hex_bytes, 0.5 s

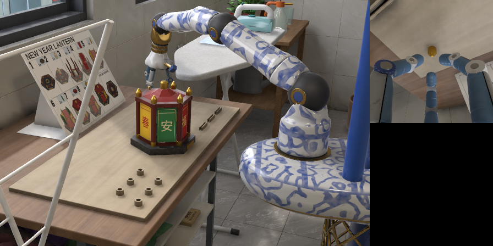R -95 607 1912, -11 99 11, -98 -9 -17, 29, tips 0 -23 146, 20 11 146, -20 11 147. Base. Camera 671, 1 36 93, 100 -3 0

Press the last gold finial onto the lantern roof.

8297F38C3800800800CB2800800800800800800800800800800800800
